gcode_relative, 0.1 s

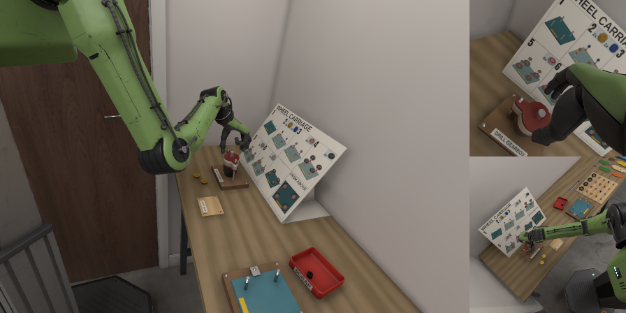R 469 -339 132, 1 1 -100, 78 -62 0, 66, tips 15 6 124, 24 88 125, 6 87 125, -10 40 66. Base. Camera -287 -607 533, 83 28 -47, 38 -92 12

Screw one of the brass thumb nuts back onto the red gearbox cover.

G4 P0
